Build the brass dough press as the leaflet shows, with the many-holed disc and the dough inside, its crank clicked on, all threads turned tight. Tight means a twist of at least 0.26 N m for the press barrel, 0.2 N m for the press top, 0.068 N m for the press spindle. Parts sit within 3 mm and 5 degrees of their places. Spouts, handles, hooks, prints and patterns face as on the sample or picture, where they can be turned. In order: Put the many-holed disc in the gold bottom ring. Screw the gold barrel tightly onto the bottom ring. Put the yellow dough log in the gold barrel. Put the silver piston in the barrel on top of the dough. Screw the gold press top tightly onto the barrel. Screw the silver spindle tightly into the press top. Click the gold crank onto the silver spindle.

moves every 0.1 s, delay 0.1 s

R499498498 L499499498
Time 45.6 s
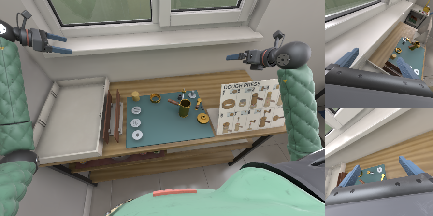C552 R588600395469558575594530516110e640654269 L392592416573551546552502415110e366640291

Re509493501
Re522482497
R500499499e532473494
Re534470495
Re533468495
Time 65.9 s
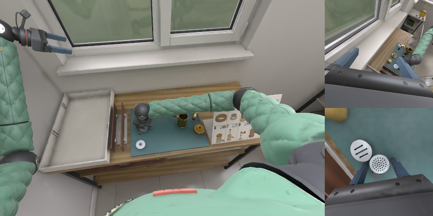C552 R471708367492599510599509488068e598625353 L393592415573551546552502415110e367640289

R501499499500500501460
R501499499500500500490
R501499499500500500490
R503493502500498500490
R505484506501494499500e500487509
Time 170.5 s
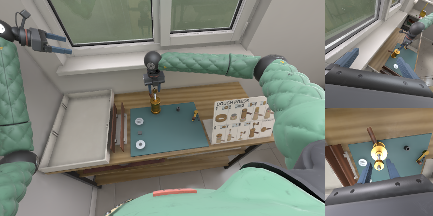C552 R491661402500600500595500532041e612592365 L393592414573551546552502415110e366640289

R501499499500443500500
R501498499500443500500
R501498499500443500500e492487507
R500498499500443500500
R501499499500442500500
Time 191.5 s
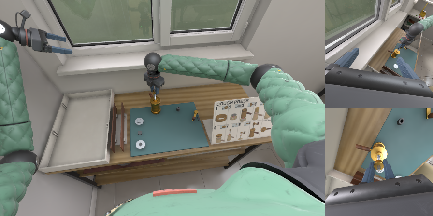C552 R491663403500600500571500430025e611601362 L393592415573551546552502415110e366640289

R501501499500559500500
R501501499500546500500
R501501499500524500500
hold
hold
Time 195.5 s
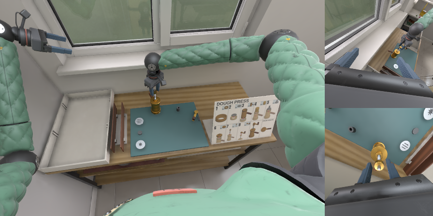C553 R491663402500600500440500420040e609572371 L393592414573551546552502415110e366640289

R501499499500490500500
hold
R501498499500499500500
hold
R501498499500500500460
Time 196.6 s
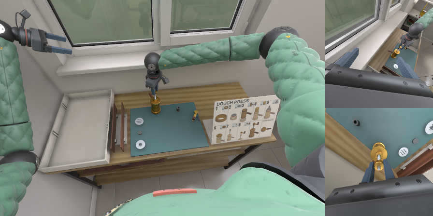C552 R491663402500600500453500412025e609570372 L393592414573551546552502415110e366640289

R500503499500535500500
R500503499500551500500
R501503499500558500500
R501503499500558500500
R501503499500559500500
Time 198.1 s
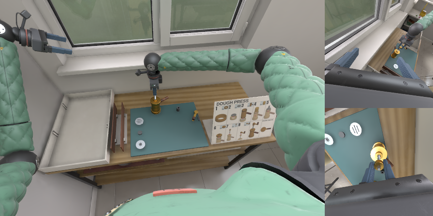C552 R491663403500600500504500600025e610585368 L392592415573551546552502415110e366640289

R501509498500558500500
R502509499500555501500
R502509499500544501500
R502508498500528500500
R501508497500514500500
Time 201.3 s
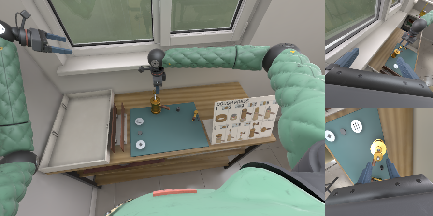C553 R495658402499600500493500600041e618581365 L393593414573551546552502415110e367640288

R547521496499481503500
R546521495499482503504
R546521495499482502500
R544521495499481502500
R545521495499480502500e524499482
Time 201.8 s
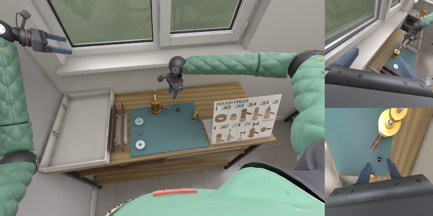C552 R520668400494600497457500590045e636581353 L392592414573551546552502415110e366640289

R544521494499481502500e521497484
R546521495499481501500
R546522495498481501500
R544524494498481501500
R541526495498481502500
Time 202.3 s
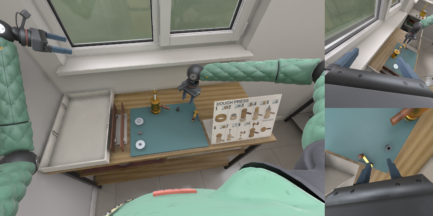C552 R544680397493599493429500570045e650579342 L392592415573551546552502415110e366640289

R535531495498481501500
R527535496498482501500
R516534496499485501500
R506525498499490501500
R501513498500494500500
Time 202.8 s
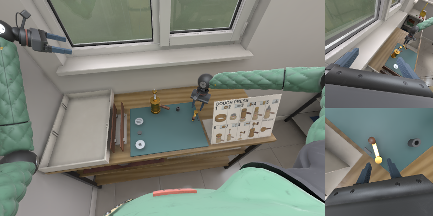C552 R559695395493599487411500546045e654582336 L392592415573551546552502415110e365640289

R500503499
hold
hold
hold
hold
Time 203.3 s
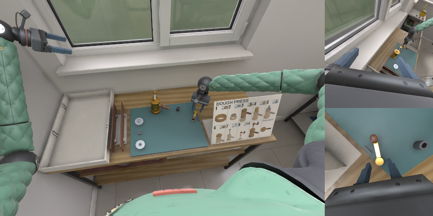C552 R561700395494599486408500539045e654584337 L392592415573551546552502415110e366640289

R498498500
hold
hold
hold
R499501498
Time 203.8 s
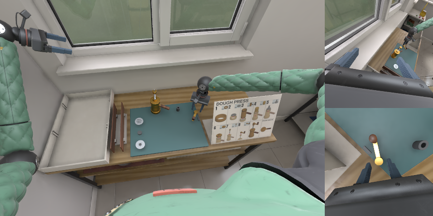C552 R560700395494599486408500540045e653584337 L392592415573551546552502415110e366640289

R499504499
R500505499
R500506499501501499500e491505507
R499509498e490505508
R499510498500500500500
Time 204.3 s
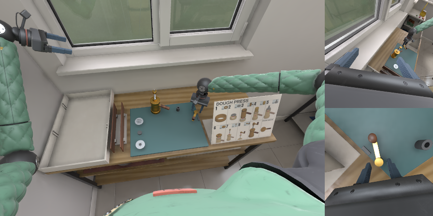C552 R560703395494599487409500540045e653585337 L392592415573551546552502415110e366640289

R499507499
R500503499
hold
hold
R499498499500500500460
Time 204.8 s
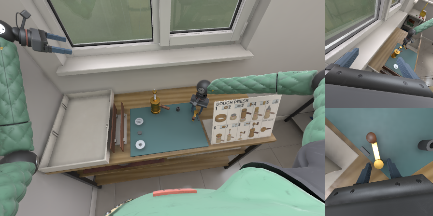C552 R560707395494599487408500540045e651586338 L392592415573551546552502415110e366640289

R499498499500500500460
R499499499500500500460
R499499498500500500490
R499492498500498500490
R498481498500494500490
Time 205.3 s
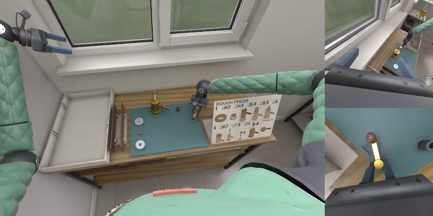C552 R560707395494599487408500540026e651586338 L392592415573551546552502415110e366640289

R493470500500489500500
R485463501499485500500
R477461502499482500500
R471463503499481500500
R468468503498481500500
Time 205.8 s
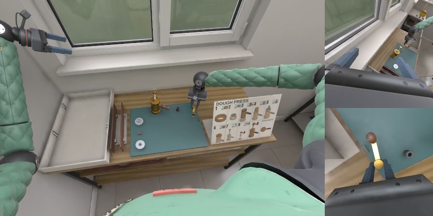C552 R553691396497599485401500517026e651581340 L392592415573551546552502415110e366640289

R465469504498481500500e473494526
R465471503499481500500
R465471503499481500500
R466471503498481499500
R465470504499481499500
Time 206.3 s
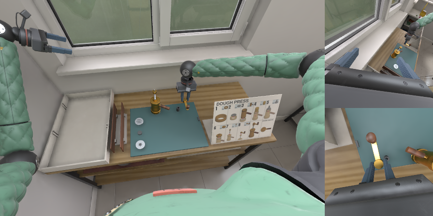C553 R536676399503598482402500482026e641578351 L392592415573551546552502415110e366640289

R464471504499481499500
R464471504499481500500
R466471503498482499500
R466471504499482499500
R465471504499481499500
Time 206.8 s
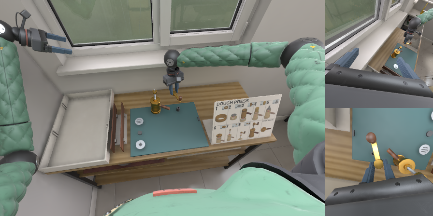C553 R518662402510598482413500450026e627574362 L393592414573551546552502415110e366640289

R465471504499481499500
R465471504499481499500e459488521
R464470505499481499500
R463475505499481499500
R462483505499481499500
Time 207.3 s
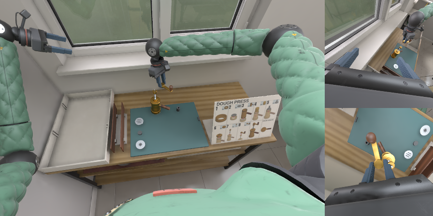C553 R500648405517597485435500424026e610568371 L393592414573551546552502415110e366640289

R468495503499483499500
R481507502500487499500
R494513501500491500500
R500509500
R502502499500498500500
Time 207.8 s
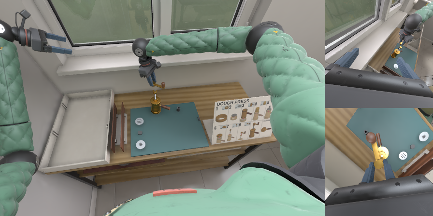C553 R490649407522597489455500410026e597567376 L393592414573551546552502415110e367640288

hold
hold
hold
hold
hold
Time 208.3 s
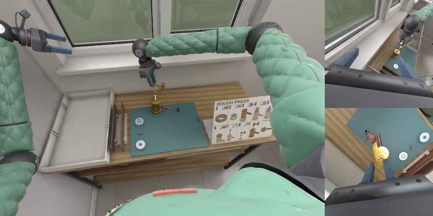C553 R489650407522597489456500410026e596568377 L393592414573551546552502415110e367640289

hold
R503499498
hold
hold
hold
R503500493
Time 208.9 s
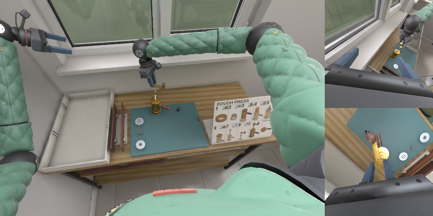C553 R490650407522597489456500410026e597568377 L393592414573551546552502415110e367640288

R505503487
R505505487
R504504492
R503503496
R502503498
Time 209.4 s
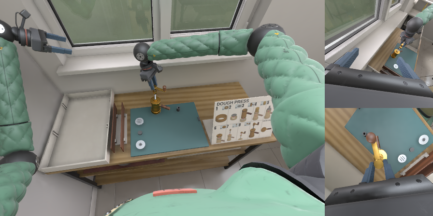C553 R491652403522597489456500410026e598569376 L393592414573551546552502415110e367640289

R501503499
R500503499
R500503499
R501503499
hold
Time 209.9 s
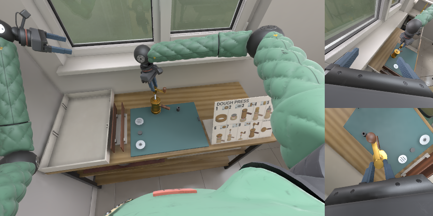C553 R491655402522597489456500410026e598570376 L393592414573551546552502415110e367640288

R501500499
hold
hold
R501500499
R501503498
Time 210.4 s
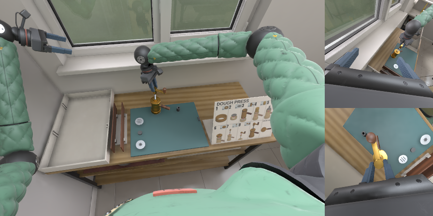C553 R491656403522597489456500410026e598571376 L393592414573551546552502415110e367640289

R502505498
R502506499
R502509498
R502511498
R503514498
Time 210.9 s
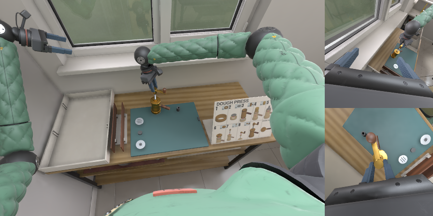C552 R491657403522597489456500410026e598571376 L393592415573551546552502415110e367640289

R503516498
R503516498
hold
R503515498
hold
R503514498
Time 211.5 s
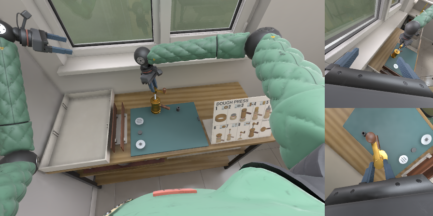C552 R491657404523597489456500410026e597572377 L392593415573551546552502415110e367640290

R503509498
R502504498
R502500498
R501496498
R501495498
R501495498
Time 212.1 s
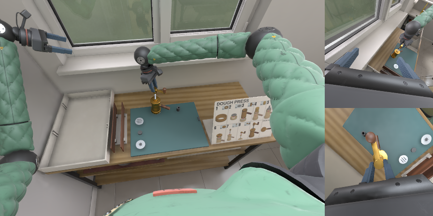C553 R491657403522597489456500410026e598571376 L393592415573551546552502415110e367640289

hold
hold
R501495499
R501493499
R501491499
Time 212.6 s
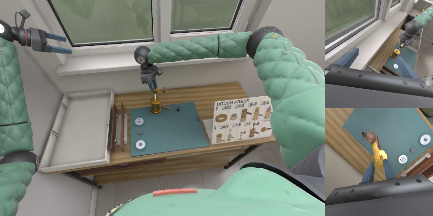C553 R491656402522597489456500410026e598571376 L393592414573551546552502415110e367640289

R501492499
R501496499
R501501499
R501503499
R501503500
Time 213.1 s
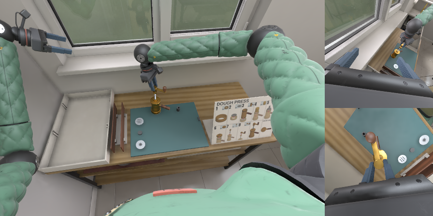C553 R491654402522597489456500410026e598570376 L393592414573551546552502415110e367640289

R501503499
R501503499
R501503499
R501503499
R501504498
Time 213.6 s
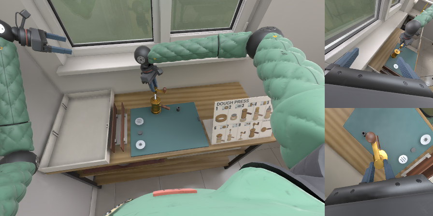C553 R491656403522597489456500410026e598571375 L393592414573551546552502415110e367640289

R501505498
R502506498
R502509498
R502512498
R503515498
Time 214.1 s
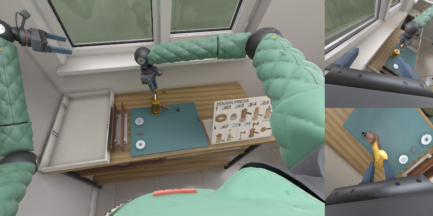C552 R491657403522597490456500410026e598572376 L393592414573551546552502415110e367640289

R503518498
R504520498
R504520498
hold
hold
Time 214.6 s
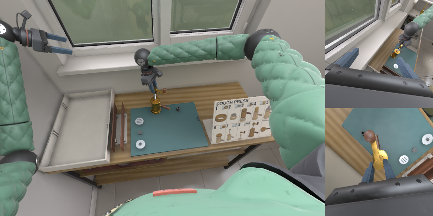C552 R491659404522597489456500410026e597573377 L392593415573551546552502415110e367640290

hold
R503509498
R502506498
R502502498
R501499499
hold
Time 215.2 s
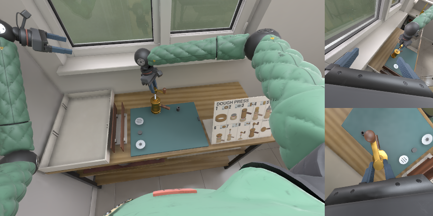C552 R491659403522597489456500410026e597573376 L393592415573551546552502415110e367640290

R501499498501500501510
R502499498501500501508
hold
R501499499
R501498499
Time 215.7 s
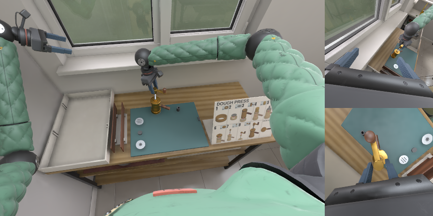C553 R491659402522597489456500410034e598573375 L393592414573551546552502415110e367640289

R501494499e494498502
R501491499e492496503
R501492499
hold
hold
